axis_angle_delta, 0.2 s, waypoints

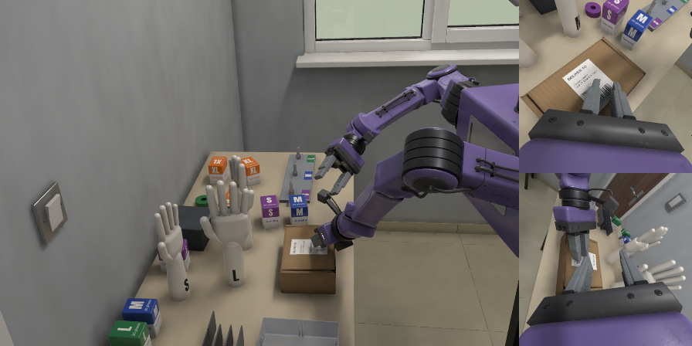R 426 -224 212, 62 70 -35, 62 -15 77, 50. L 461 -148 93, 30 -67 -68, -91 -42 0, 22. Base. Camera 668 965 896, -5 -88 -47, -99 9 -6

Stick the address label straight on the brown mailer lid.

right position: 0.0 0.0 0.1; rotation: -0.88 0.32 0.34 0.4
left position: -1.7 3.2 4.0; rotation: 0.76 -0.65 -0.05 0.3; gripper: 4.0
base: 0.0 0.0 0.0
